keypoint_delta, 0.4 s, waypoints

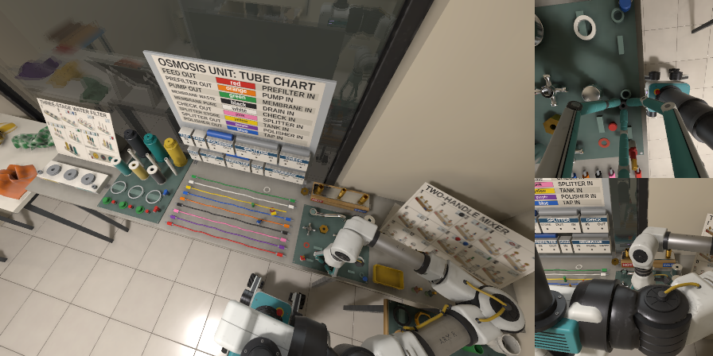R 238 960 155, 0 100 0, -78 0 -63, 13, tips 0 -14 199, 11 6 199, -11 6 199. Base. Camera 972, 0 86 51, 100 1 0

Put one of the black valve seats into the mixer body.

R500495499491500493510500509t500507498i490495496m510494496 B500500500
